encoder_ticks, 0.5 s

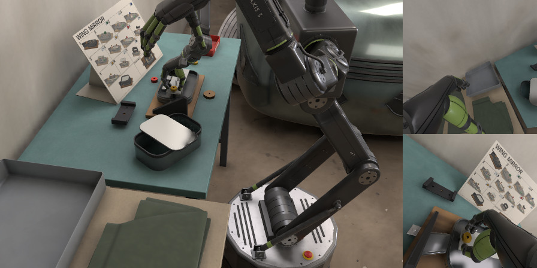R joints 107 29 -127 119 -124 78 -53, 455 -154 902, -1 -1 -100, 87 -49 -1, 31, tips 15 24 124, 24 69 126, 6 69 125, -10 40 66, -21 39 59. L joints 126 54 -68 74 84 -110 19, 459 383 1353, 0 0 -100, -100 0 0, 96, tips 15 12 123, 21 -106 124, 4 -106 125, -13 -107 122, -28 -104 102. Torso joints 427. Base. Camera 480 1217 1791, -7 -77 -63, -100 9 1
3261,2382,598,3402,634,2934,1450,31,15,24,124,24,69,126,6,69,125,-10,40,66,-21,39,59,3484,2665,1271,2892,2999,795,2262,96,15,12,123,21,-106,124,4,-106,125,-13,-107,122,-28,-104,102,427,0,0,2048

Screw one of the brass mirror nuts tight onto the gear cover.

3289,2593,539,3411,542,2459,759,16,15,32,125,24,61,126,6,67,125,-10,40,65,-21,39,59,3485,2664,1271,2889,2998,795,2260,96,15,12,123,21,-106,124,4,-106,125,-13,-107,122,-28,-104,102,426,0,0,2048
